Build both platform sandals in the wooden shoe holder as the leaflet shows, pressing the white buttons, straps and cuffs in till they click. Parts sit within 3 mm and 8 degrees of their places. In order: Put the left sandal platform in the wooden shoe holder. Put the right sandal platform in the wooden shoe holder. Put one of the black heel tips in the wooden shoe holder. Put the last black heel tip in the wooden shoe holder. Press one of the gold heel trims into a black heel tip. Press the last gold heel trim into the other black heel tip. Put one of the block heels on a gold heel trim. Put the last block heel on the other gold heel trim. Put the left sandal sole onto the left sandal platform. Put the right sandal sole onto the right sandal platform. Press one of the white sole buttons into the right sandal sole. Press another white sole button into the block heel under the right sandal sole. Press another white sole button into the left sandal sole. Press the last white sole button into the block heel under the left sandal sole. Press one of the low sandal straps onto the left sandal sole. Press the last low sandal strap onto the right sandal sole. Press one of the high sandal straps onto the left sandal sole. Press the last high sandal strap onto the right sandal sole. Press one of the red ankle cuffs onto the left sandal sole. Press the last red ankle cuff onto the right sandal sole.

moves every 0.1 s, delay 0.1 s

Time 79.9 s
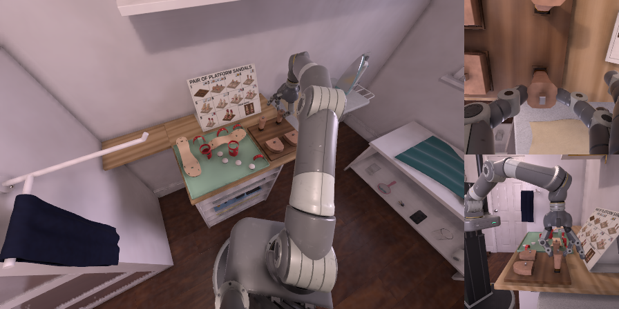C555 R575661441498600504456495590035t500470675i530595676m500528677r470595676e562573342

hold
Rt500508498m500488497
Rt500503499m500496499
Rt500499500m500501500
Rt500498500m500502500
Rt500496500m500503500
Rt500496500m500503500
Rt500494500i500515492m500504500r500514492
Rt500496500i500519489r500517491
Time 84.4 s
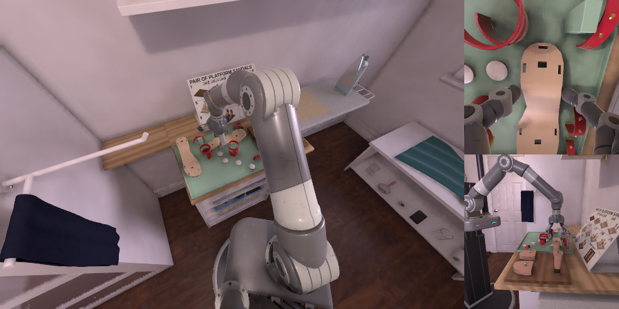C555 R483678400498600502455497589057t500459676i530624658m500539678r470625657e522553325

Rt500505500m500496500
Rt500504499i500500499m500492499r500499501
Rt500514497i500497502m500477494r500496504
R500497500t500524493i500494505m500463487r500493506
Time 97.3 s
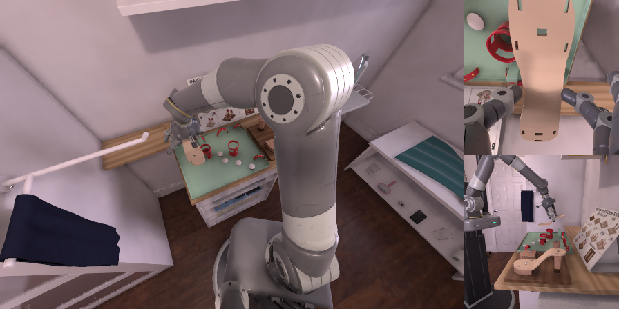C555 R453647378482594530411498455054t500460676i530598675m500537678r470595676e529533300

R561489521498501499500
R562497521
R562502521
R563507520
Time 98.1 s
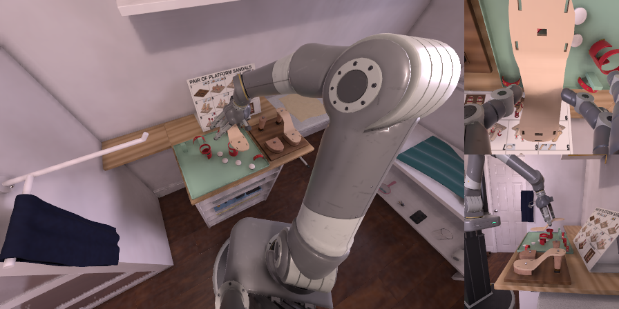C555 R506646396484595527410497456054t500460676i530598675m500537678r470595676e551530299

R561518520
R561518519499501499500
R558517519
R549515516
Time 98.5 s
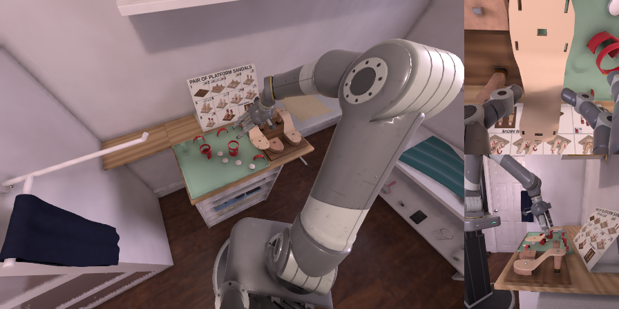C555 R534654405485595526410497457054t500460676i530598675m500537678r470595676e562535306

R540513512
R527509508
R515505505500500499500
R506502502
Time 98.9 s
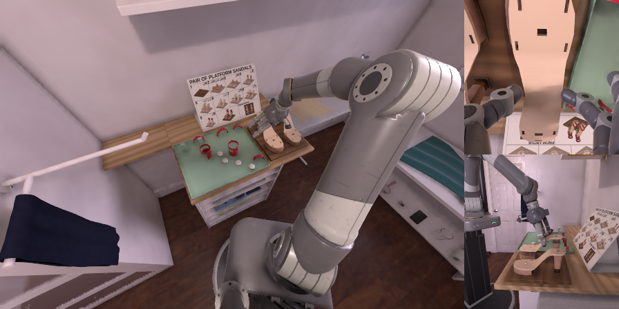C555 R552660411485595526410497457054t500460676i530598675m500537678r470595676e570540311

hold
hold
hold
R499500500
R500501500
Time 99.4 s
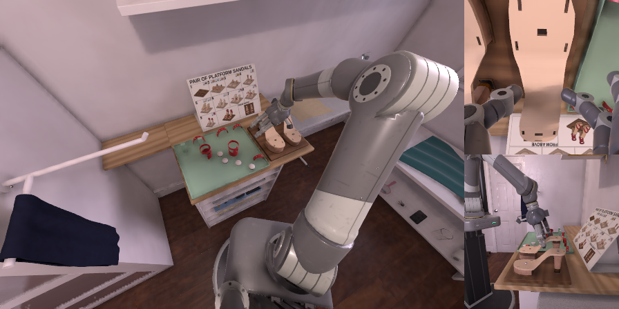C555 R553661412486596525410498457054t500460676i530598675m500537678r470595676e571541311

R500502500
R500503500
R500504500
R500505499
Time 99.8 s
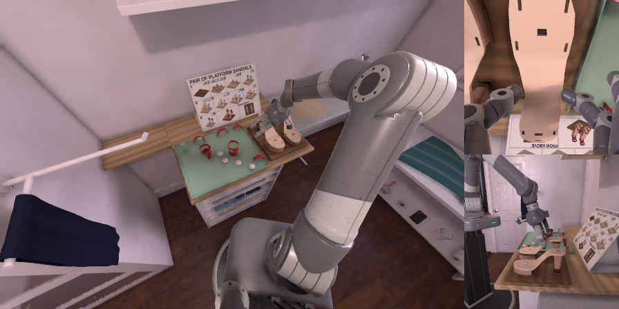C555 R553662412486596526410498457054t500460676i530598675m500537678r470595676e571541312

R500505499
R500504500
R500504500
R500504500
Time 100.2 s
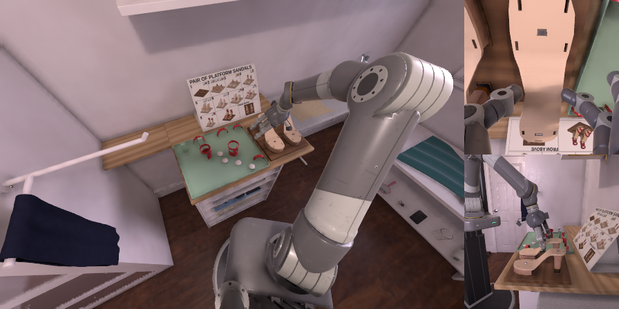C555 R553664412486596525410498457054t500460676i530598675m500537678r470595676e571542313

R500503500
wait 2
Rt500510498m500484497
Rt500501500m500499500
Rt500498500m500501500
Rt500497500m500502500
Rt500496500m500503500
Rt500497500
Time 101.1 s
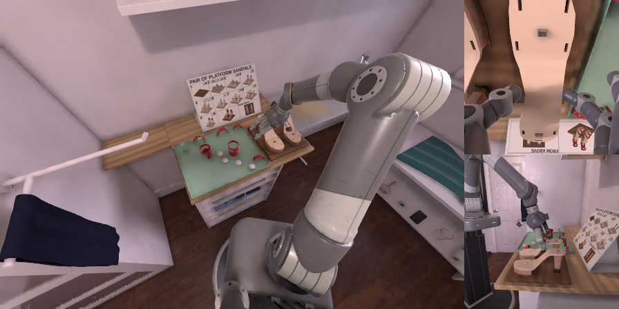C555 R553665412486596525410498457059t500458676i530598675m500540678r470595676e572543313

hold
Ri500513492r500514493
R499496498i500519488m500501500r500517491
R498489496499500500500i500520487r500517490
R496484492498501500500t500508500i500516487m500492500r500520486
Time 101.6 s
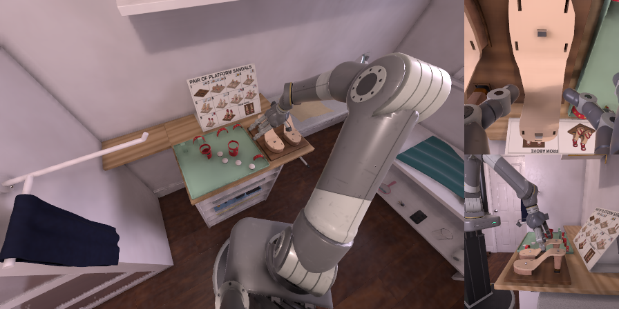C555 R553665411486596525410498457063t500456676i530608669m500542678r470605671e571542313

R493485487498502499500t500512500m500488500
R490489481497502499500t500512500m500488500
R487494476496502499500t500512500m500488500
R484500471495503498500t500512500m500488500
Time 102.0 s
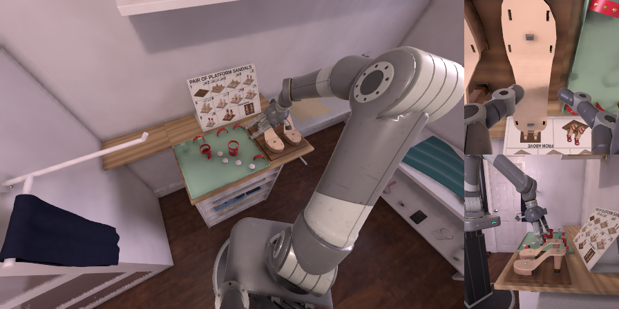C555 R550659406487597523409498459044t500464676i530620661m500532678r470623659e568538308

R482505465494504498500t500502499m500497499
R479509460493504497500t500508498i500503497m500488497r500499501
R477512456492504497500t500502500i500505495m500499500r500502498
R477514456492505497500t500508498i500504497m500490497r500500499
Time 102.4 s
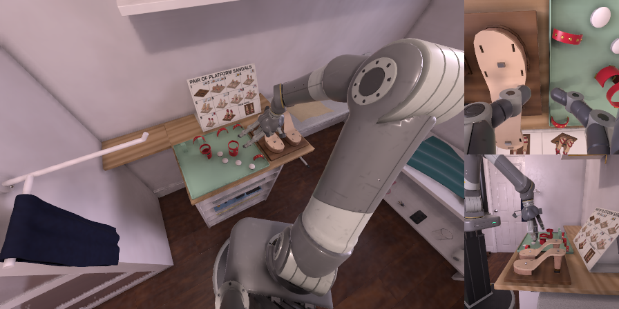C555 R542661390492598515407498464026t500473675i530619662m500522677r470623659e561533302

R479515460493505497500t500501501i500506494m500501502r500502498
R482515465494504497500t500502500i500505495m500497500r500502498
R484515470494503497500t500508498i500499501m500488496r500501499
R487515475495502498500t500501500i500502499m500499500r500504496
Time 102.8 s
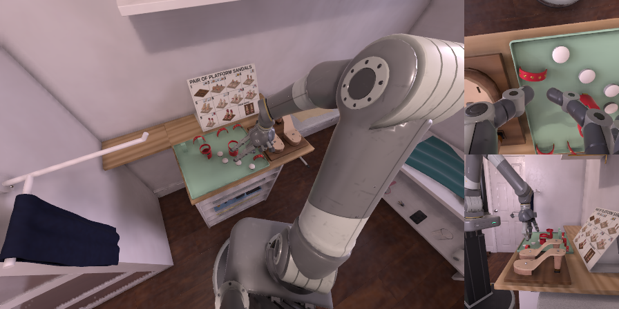C555 R533667372497600506404499471017t500477675i530622659m500518677r470621661e554530298

R490513480497502499500t500499501m500506502
R493510486498502499500r500505496
R495506491498501499500i500501498r500503497
R498504496r500505496
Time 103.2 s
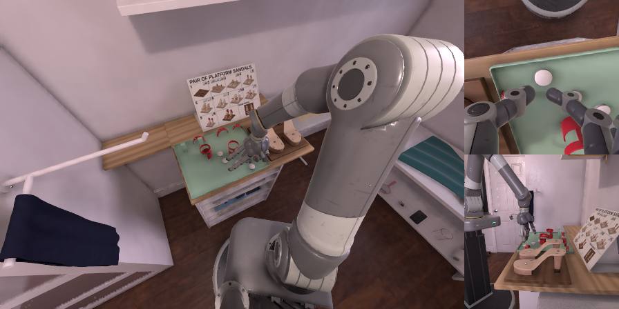C555 R529673363500600501403500475016t500479675i530623658m500518678r470620661e551530299

Ri500503497
R500500500
hold
hold
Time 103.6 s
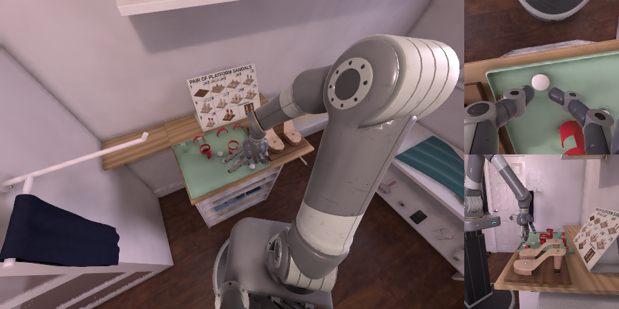C555 R528674361500600500403500475019t500478676i530621660m500520678r470624657e551531300

R500506500i500504496
R500511500
R500513500
R499513500i500503498
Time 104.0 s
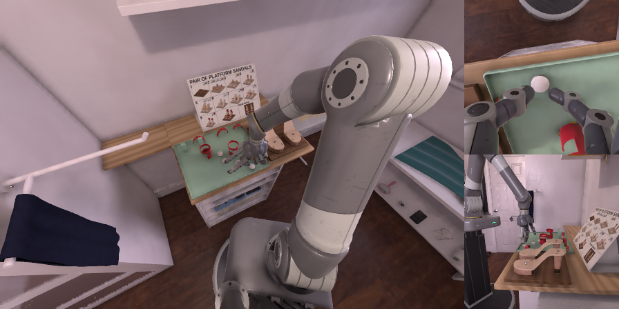C555 R528676361500600500403500475019t500478676i530622659m500520678r470625657e551532302

R500510499
R500505500
R500502500
R500501500500501500500
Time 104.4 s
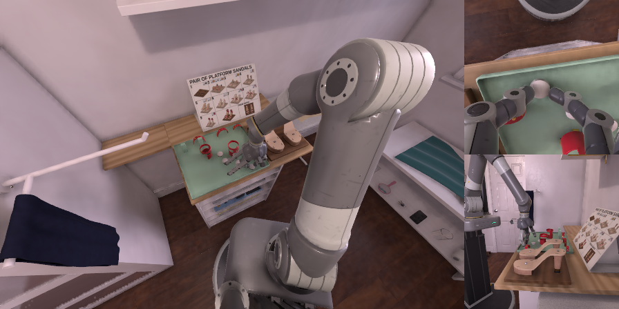C555 R528681361500600500403500475019t500478676i530624657m500520678r470625657e551533305

hold
Rm500496500
Rm500495500
R500499500m500495500
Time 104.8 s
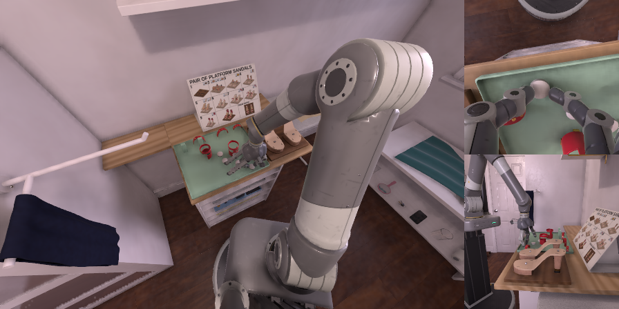C555 R528681361500600500403500476018t500478676i530625657m500520678r470625657e551534305

Rm500495500
Rm500495500
Rm500495500
Rt500503499i500499501m500496498r500499501
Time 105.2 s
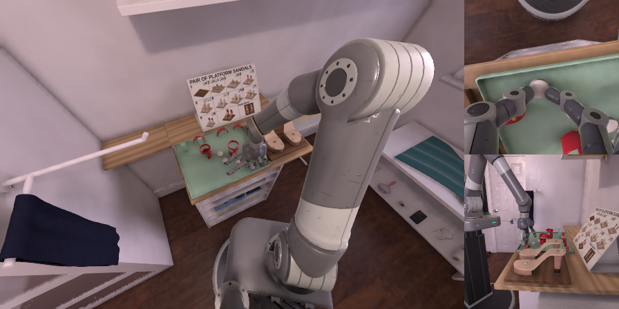C555 R528681361500600500403500476013t500478676i530625657m500514678r470625657e551533305

Rt500505499i500494505m500494497r500495504
Ri500493506r500494505
Ri500492506r500493506
R501500500t500503499i500492506r500492506
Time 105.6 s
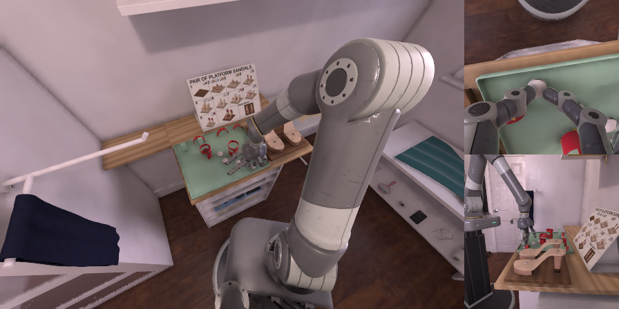C555 R528680362500600500403500476009t500480675i530620661m500511677r470621660e551533305

R500499499t500504499i500492506m500493497r500493505
R500499499t500505498i500493505m500492496r500494504
R500497500i500492505m500491496r500493505
R500494500t500507497i500493504m500490495r500492505
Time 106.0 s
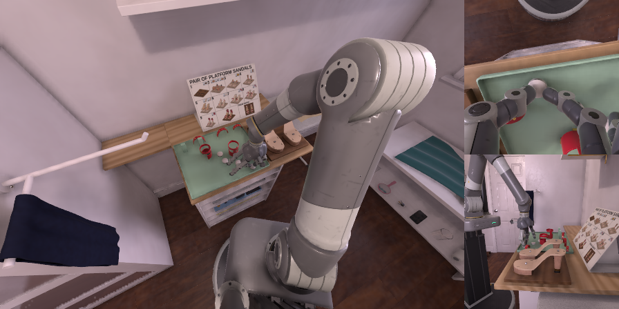C555 R528680361500600500403500476009t500480675i530611668m500511677r470612666e551533305

R500490500i500492504m500489495r500492505
R500487500t500508497i500492504r500494504
R500487500i500492504r500494503
R500490500
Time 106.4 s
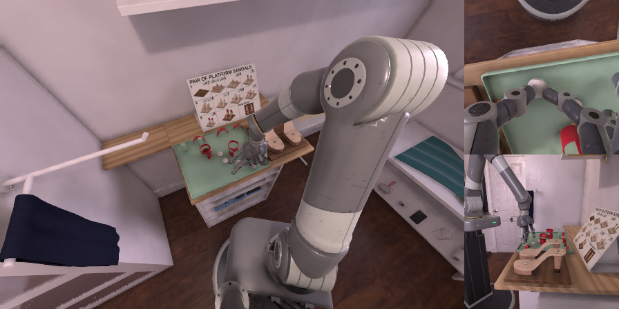C555 R528676361500600500403500476009t500480675i530602673m500511677r470604672e551531301

R500494500
Ri500497501r500496502
hold
Rr500496502
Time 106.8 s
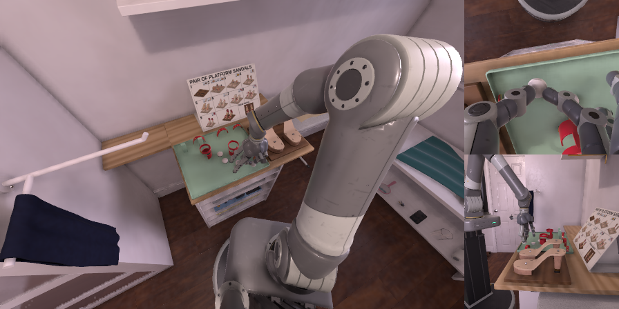C555 R528673361500600500403500476009t500480675i530596675m500511677r470599674e551530299

R501499501
R506493506
R513487514
R524484525500501500500
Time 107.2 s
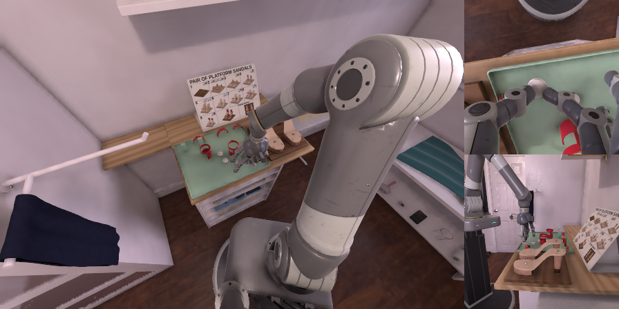C555 R529672362500600500403500476009t500480675i530594676m500511677r470595676e551530299

R534485535500502500500
R541489542500503500500
R543494546
R541500544500502500500
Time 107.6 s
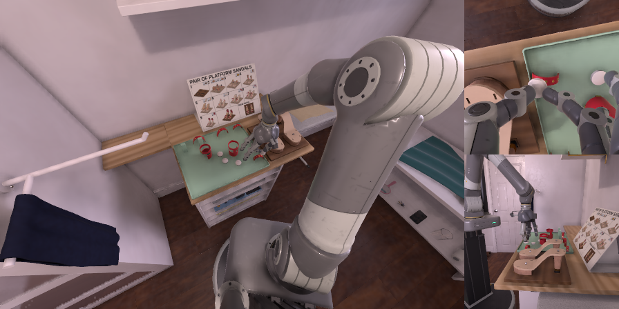C555 R543666377500600500402500478009t500480675i530594676m500511677r470595676e557533303

R537504538500502500500
R526504527
R515503516501501499500
R506502506
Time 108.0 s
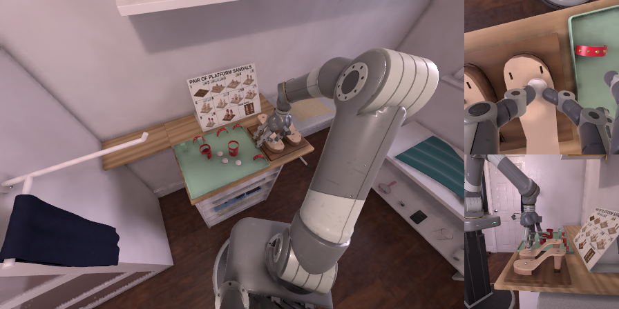C555 R558666393499600499402499480009t500480675i530594676m500511677r470595676e564541313

hold
R500500500
hold
R500500500
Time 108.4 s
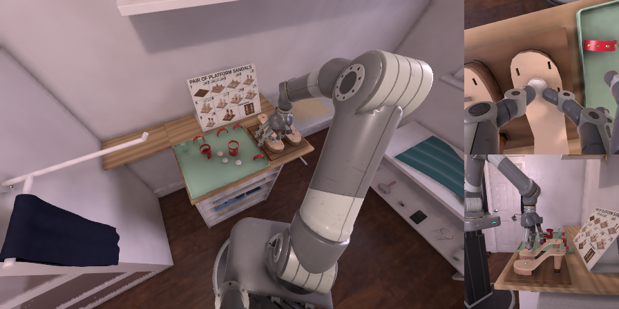C555 R560667396500600500402500481009t500480675i530594676m500511677r470595676e564541314

R500501499
R500502499
R500503500
R500504500
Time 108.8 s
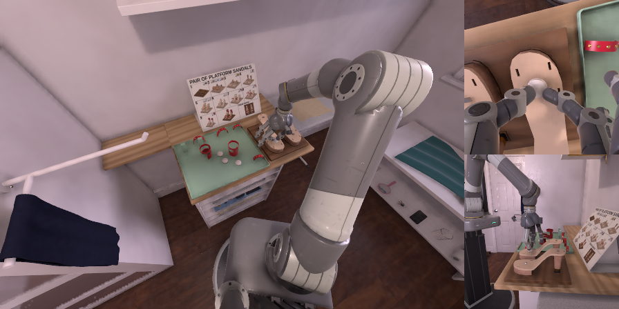C555 R560668395500600500402500481009t500480675i530594676m500511677r470595676e564541314

R500505500
R500505500
R500505500
R500506500
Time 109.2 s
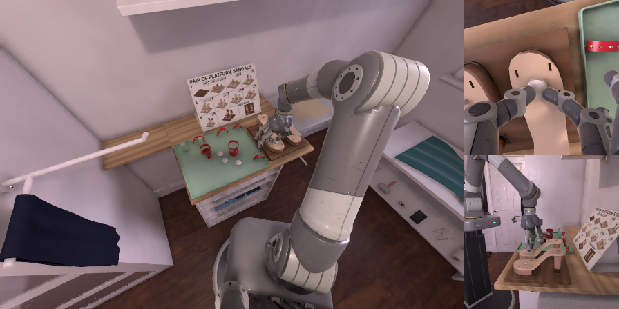C555 R560669396500600500402500481009t500480675i530594676m500511677r470595676e565542315

R500506500
hold
hold
R499503500t500506498i500503499m500489495r500502499
R499501500t500502499i500512494m500497498r500514492
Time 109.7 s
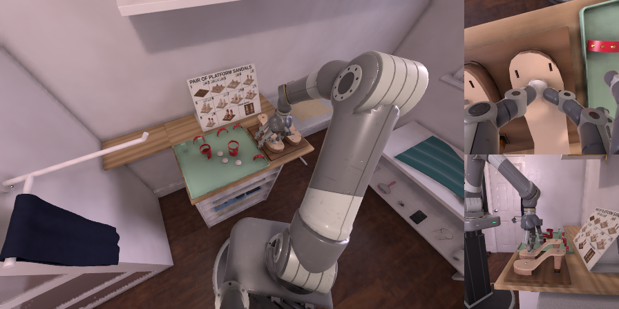C555 R560670396501600500402501481009t500480675i530594676m500512677r470595676e565542316

Rt500497501i500522488m500507500r500522487
Rt500495501i500521487m500510501r500518489
R500500500t500494501i500516489m500511501r500516489
Rt500494502i500511491m500506501r500511491
